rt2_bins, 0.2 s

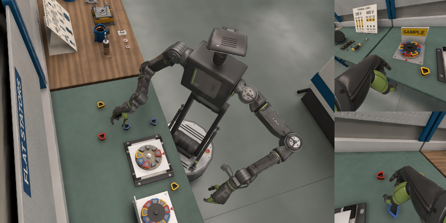R 447 -315 96, 44 20 -88, 40 -92 0, 29, tips 15 16 124, 15 77 125, 6 43 75, -10 40 66, -21 40 59. L 496 330 142, 5 -42 -90, -99 -10 0, 29, tips 15 -16 125, 15 -77 125, 6 -43 74, -10 -40 66, -21 -39 60. Base. Camera 1048 243 1551, -50 -22 -84, -57 81 12

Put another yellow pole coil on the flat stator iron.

0 114 89 125 128 129 91 179 128 128 128 128 128 128 128 128 128 128 128 128 128 128 128 128 128 128 128 128 128 178 128 128 128 128 128 128 128 128 128 128 128 128 128 128 128 128 128 128
